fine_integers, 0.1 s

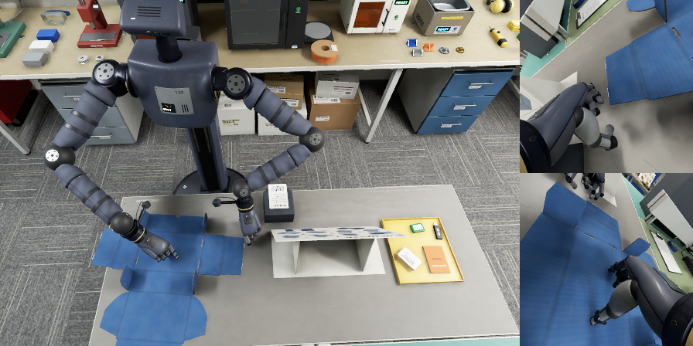R 538 -35 13, 1 1 -100, 34 94 1, 68, tips 13 -11 123, 14 100 125, 6 44 73, -10 41 65, -21 39 59. L 439 271 7, -10 -4 -99, -94 -34 10, 30, tips 16 -16 107, 16 -78 107, 6 -44 75, -10 -40 66, -21 -39 59. Base. Camera 934 361 1186, -56 -4 -83, -7 100 0
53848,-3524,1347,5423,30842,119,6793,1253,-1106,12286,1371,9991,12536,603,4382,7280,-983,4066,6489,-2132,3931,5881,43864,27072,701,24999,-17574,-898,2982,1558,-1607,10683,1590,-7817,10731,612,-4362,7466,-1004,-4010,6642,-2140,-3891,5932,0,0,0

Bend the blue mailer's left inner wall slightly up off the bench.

53517,-3723,133,5425,30953,-3,5245,1528,-622,12433,1544,9996,12533,606,4384,7202,-986,4064,6495,-2108,3934,5892,44033,26313,-212,25013,-17541,-899,3001,1524,-1623,10718,1575,-7818,10724,613,-4363,7499,-1013,-4023,6592,-2086,-3890,5870,-1,0,3
